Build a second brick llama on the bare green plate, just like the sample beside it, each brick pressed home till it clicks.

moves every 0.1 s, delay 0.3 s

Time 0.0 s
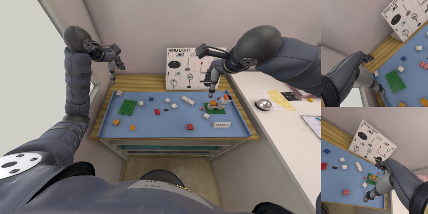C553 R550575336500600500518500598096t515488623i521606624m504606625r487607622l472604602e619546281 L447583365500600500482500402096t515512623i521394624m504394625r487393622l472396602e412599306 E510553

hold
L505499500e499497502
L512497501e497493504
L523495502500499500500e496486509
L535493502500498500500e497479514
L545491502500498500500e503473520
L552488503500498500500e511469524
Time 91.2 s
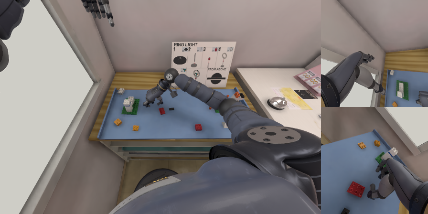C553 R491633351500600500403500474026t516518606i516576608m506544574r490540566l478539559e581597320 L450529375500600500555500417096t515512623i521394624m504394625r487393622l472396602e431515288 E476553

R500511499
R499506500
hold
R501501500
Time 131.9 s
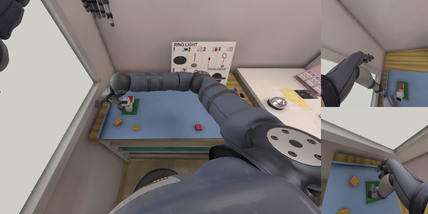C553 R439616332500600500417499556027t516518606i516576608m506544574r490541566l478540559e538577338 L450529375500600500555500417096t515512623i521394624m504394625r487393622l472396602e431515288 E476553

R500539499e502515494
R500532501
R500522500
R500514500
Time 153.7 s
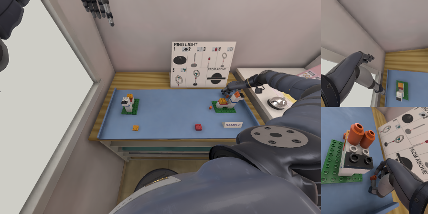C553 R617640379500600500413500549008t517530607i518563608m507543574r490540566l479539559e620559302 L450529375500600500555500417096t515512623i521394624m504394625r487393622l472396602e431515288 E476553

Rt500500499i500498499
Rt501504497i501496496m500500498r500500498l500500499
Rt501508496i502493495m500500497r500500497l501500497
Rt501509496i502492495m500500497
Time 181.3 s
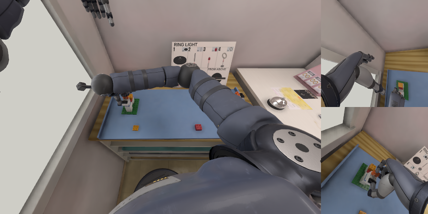C553 R449610347500600501503499600021t517522606i517571606m507544574r490540566l478539560e527566338 L450529375500600500555500417096t515512623i521394624m504394625r487393622l472396602e431515288 E476553

Ri499502502
Ri499502503
hold
R500507499i499502504
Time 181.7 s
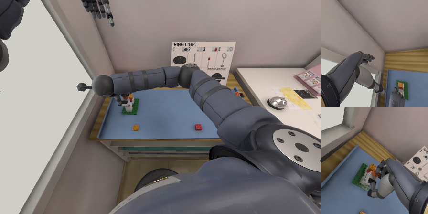C553 R449610347499600501503499600021t517522606i517571606m507544574r490540566l478539560e527566338 L450529375500600500555500417096t515512623i521394624m504394625r487393622l472396602e431515288 E476553

R500508500
R501509500
R501510499i499503504
Ri499503505
hold
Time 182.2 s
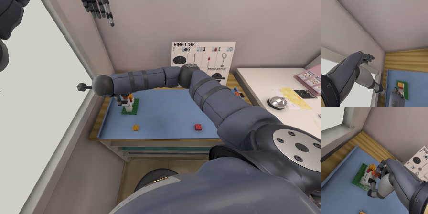C553 R449610347499600502503498600021t517522606i517571606m507544574r490540566l478539560e527566339 L450529375500600500555500417096t515512623i521394624m504394625r487393622l472396602e431515289 E476553

Ri499504505
Ri499504505
R500509499
R500506499i499504506
R500502500
R500499500i499504505
R500497501
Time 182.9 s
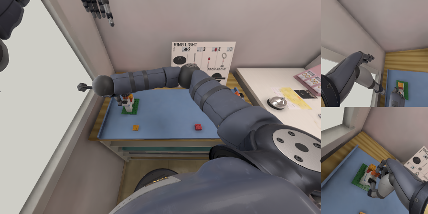C553 R449610347499600502503498600021t517522606i517572607m507544574r490540566l478539560e527566339 L450529375500600500555500417096t515512623i521394624m504394625r487393622l472396602e431515289 E476553

R500493501i499504502e498491501
R500489500i499503500e499487502
R500491500i500499497e499491501
Ri501497496e499497500
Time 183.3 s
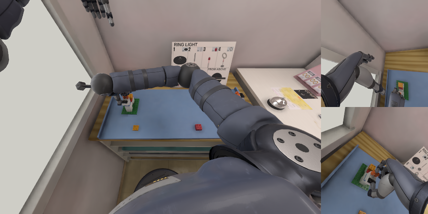C553 R449608347500600500503500600022t517522606i516574612m507544574r490540566l478539560e527564339 L450529375500600500555500417096t515512623i521394624m504394625r487393622l472396602e431515288 E476553

Ri501497497
hold
R500500500
hold
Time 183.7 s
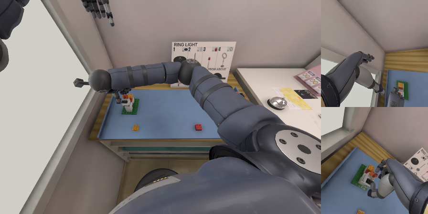C553 R449606347500600500503500600022t517521606i516573609m507544574r490540566l478539560e527562339 L451529375500600500555500417096t515512623i521394624m504394625r487393622l472396602e431515288 E476553

R505499499500499500500t498492504i498508504
R514498498500498500500t498487511i498516515
R526496497500496500500t499484516i499512515
R537495496500494500500t500490512
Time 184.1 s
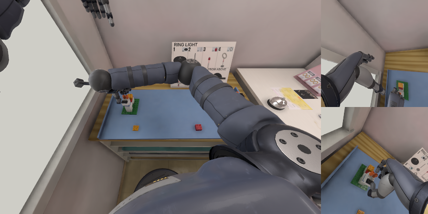C553 R449606347500600500503500600022t517521606i517573608m507544574r490540566l478539560e528562339 L450529375500600500555500417096t515512623i521394624m504394625r487393622l472396602e431515288 E476553

R545494495500492500500i501502503e549495507
R550493494500492500500i500502501
R549492494500492500500t500499501
R545493495500492500500
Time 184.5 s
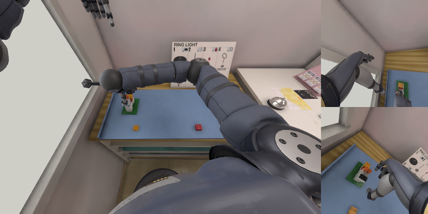C553 R461604345500600500496500600045t516505622i515587624m507544574r490540566l478539560e544561342 L450529375500600500555500417096t515512623i521394624m504394625r487393622l472396602e431515288 E476553

R538494495499493499500
R532495496499495499500
R524496497500496500500
R517498498500497500500
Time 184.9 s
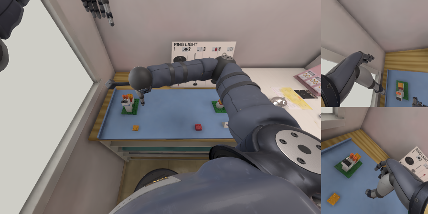C553 R481601343499600501484499599047t516504624i515589624m507544574r490540566l478539560e565560340 L450529375500600500555500417096t515512623i521394624m504394625r487393622l472396602e431515288 E476553

R510499499
hold
hold
hold
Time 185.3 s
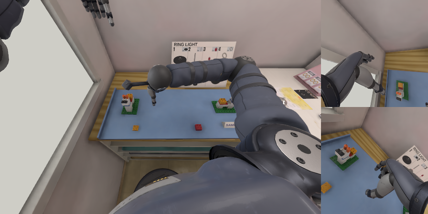C553 R491599342499600500479500598047t516504624i515589624m507544574r490540566l478539560e575559338 L450529375500600500555500417096t515512623i521394624m504394625r487393622l472396602e431515288 E476553

hold
R496500500500496500500t500502498i500497495
R490500501500492500500t500507492i501489483e498496501
R484501503500488500500t500512483i501489484
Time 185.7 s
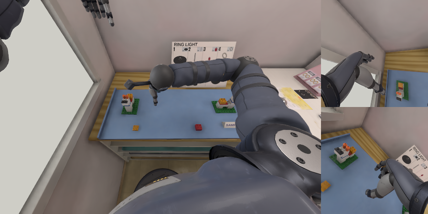C553 R491599342500600500479500598047t516504624i515589624m507544574r490540566l478539560e575559338 L450529375500600500555500417096t515512623i521394624m504394625r487393622l472396602e431515288 E476553

R479501504500485500500i500497492
R476501504500482500500t499503492i500499497
R474501504500481500500t499498501i500500499
R474501504500480500500t500503501i501494497m500500499r500500499l501500499
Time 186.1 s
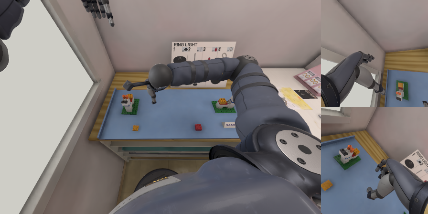C553 R486600343500600500466500594031t516514612i516577609m507544574r490540566l478539560e573559339 L451529375500600500555500417096t515512623i521394624m504394625r487393622l472396602e431515288 E476553

R474501504500480500500t501502499i500499500m499500500r499500500l501500500
R474501504500480501500t501507497i501496499m500500498r500500498l500500498
R474501504500481501500t501500498i500502500m500500501r500500501l500500501
R474501504500481501500t500499499i500502500e488497503
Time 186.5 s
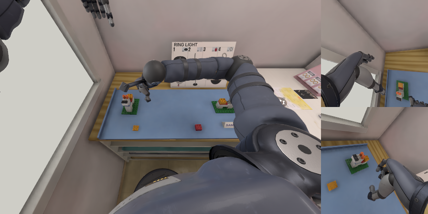C553 R475600344501600500440501580028t515516609i516575607m506544573r490540565l479539559e569559340 L450529375500600500555500417096t515512623i521394624m504394625r487393622l472396602e431515288 E476553

R474502504500480500500t500497500e485499503
R474502504501480500500e485500503
R474503503500481501500
R474503504500481501500
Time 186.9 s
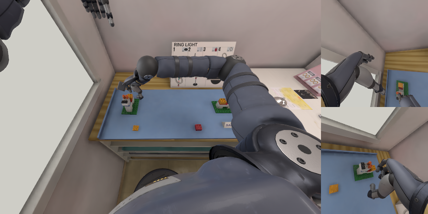C553 R464601346500600500420501560027t516518607i516576607m506544574r490540566l479539560e563559341 L450529375500600500555500417096t515512623i521394624m504394625r487393622l472396602e431515288 E476553

R475504504500481500500
R476505504501482500500
R478506503501483501500
R482508502500486501500
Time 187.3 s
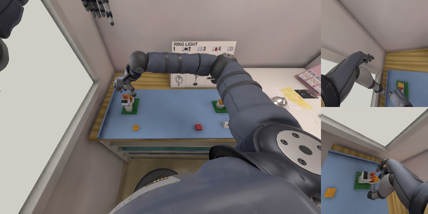C553 R454601348500600500407500538028t516517607i516577607m506544574r490540566l479539560e557559342 L451529375500600500555500417096t515512623i521394624m504394625r487393622l472396602e432514288 E476553

R486510502500489500500
R492511501500493500500
R497510500
R500507500
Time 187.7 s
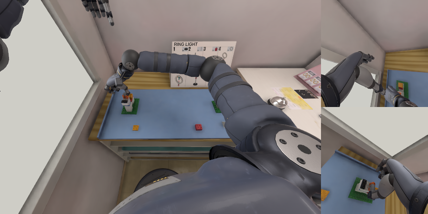C553 R444605349500600500401500512028t516517607i516577607m506544574r490540566l479539560e547562342 L451529375500600500555500417096t515512623i521394624m504394625r487393622l472396602e432514288 E476553

R500503500
hold
hold
hold
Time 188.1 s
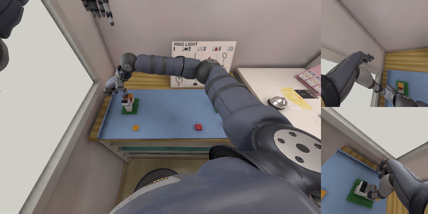C553 R443609349500600500400500508028t516517607i516577607m506544574r490540566l479539560e546564341 L450529375500600500555500417096t515512623i521394624m504394625r487393622l472396602e432514288 E476553

R501504500
R501507500
R501510500
R500510500
R500509500
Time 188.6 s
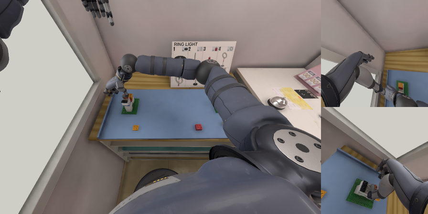C553 R443610349500600500400500508028t516517607i516577607m506544574r490540566l479539560e546564341 L450529375500600500555500417096t515512623i521394624m504394625r487393622l472396602e432514288 E476553

R500506500
R500504500
R500503499
hold
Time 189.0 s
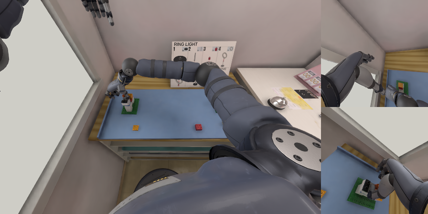C553 R443614349500600500400500508028t516517607i516577607m506544574r490540566l479539560e546566341 L450529375500600500555500417096t515512623i521394624m504394625r487393622l472396602e432514288 E476553

R500503500
hold
hold
R501504501
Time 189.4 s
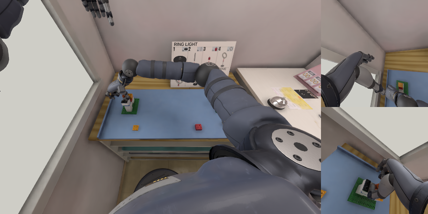C553 R443614349500600500400500508028t516517607i516577607m506544574r490540566l479539560e546567341 L450529375500600500555500417096t515512623i521394624m504394625r487393622l472396602e432515288 E476553

R501505500t499500500
R501506500
R501507501
R500508501
Rt500499500
hold
Rt500498500
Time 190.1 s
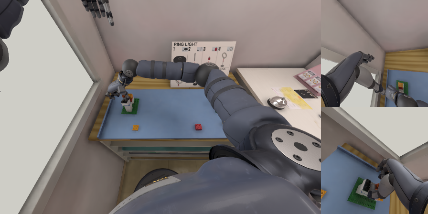C553 R443614350500600501400500508027t516518606i516577607m506544574r490540566l479539560e546567341 L450529375500600500555500417096t515512623i521394624m504394625r487393622l472396602e431515289 E476553

Rt500498501
R501508501
hold
Rt500498501
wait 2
R502510501t500497500
R502511501
hold
Rt500497501
R502511501
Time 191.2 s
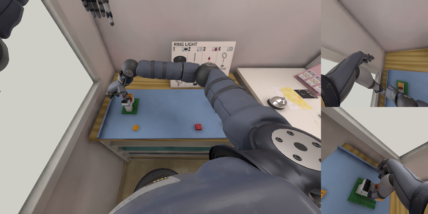C553 R443614350500600501400500508028t516518606i516577607m506544574r490540566l479539560e546567342 L450528375500600501555500417096t515512623i521394624m504394625r487393622l472396602e432515289 E476553

hold
Rt500496501
R501509501e501499500
R501507501e501499500
R501505501
R501503501t501496501
R501503501
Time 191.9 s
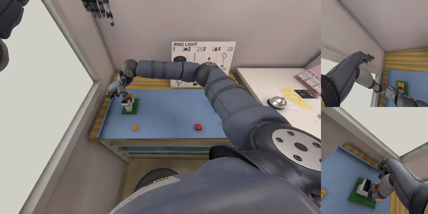C553 R443615349500600501400500508028t515517607i516577607m506544574r490540566l479539560e546566342 L451529375500600501555500417096t515512623i521394624m504394625r487393622l472396602e431515289 E476553

R501503501
hold
hold
R501503500t501498500
R500502500t500498500
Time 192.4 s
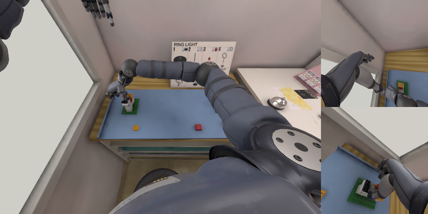C553 R443614349500600500400500508030t516516607i516577607m506544574r490540566l479539560e546566341 L450529375500600500555500417096t515512623i521394624m504394625r487393622l472396602e431515288 E476553

R500501500t500499499
R500499500
R500496500
R499491500t500500499
R500488499t500501499
R500487499
R500487499t500501500
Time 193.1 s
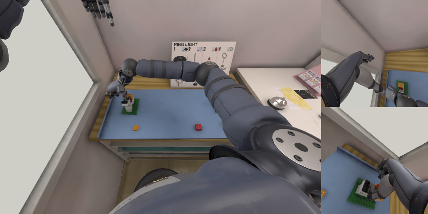C553 R443613349500600500400500508030t516516607i516577607m506544574r490540566l479539560e546565341 L450529375500600500555500417096t515512623i521394624m504394625r487393622l472396602e431515288 E476553

R500488499
R500493500
hold
R500500500
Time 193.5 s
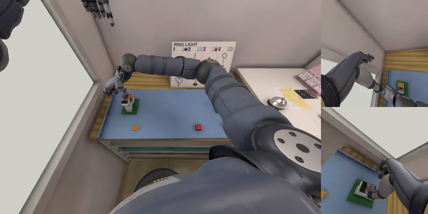C553 R443607349500600500400500508028t516517607i516577607m506544574r490540566l479539560e546563342 L450529375500600500555500417096t515512623i521394624m504394625r487393622l472396602e431515288 E476553

hold
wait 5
R510495499t499494507i499508510
R521489498t500490514i499510516
R534485497t500488515
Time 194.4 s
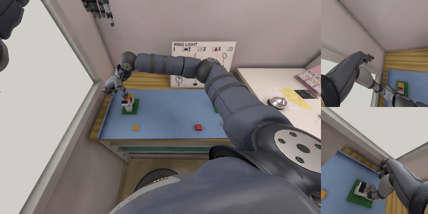C553 R443607349500600500400500508028t516517607i516577607m506544574r490540566l479539560e546563342 L450529375500600500555500417096t515512623i521394624m504394625r487393622l472396602e431515288 E476553

R543485495t500492509i500505506
R550486494i500502502e548490495
R553489494
R550493494
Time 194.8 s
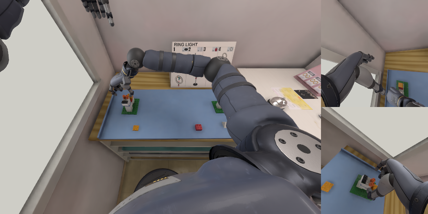C553 R456601348500600500400500508046t516505622i515588623m506544574r490540566l479539560e559561341 L450529375500600500555500417096t515512623i521394624m504394625r487393622l472396602e431515288 E476553

R545495495
R538497495
R530497496
R522498498
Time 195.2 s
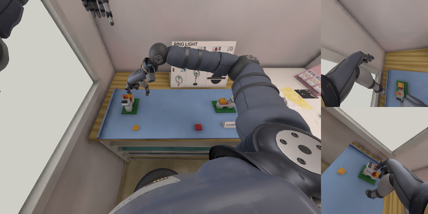C553 R477597345500600501400500508047t516504623i515589624m506544574r490540566l479539560e579558336 L451529375500600500555500417096t515512623i521394624m504394625r487393622l472396602e432514288 E476553

R515499499
R507500499
hold
hold
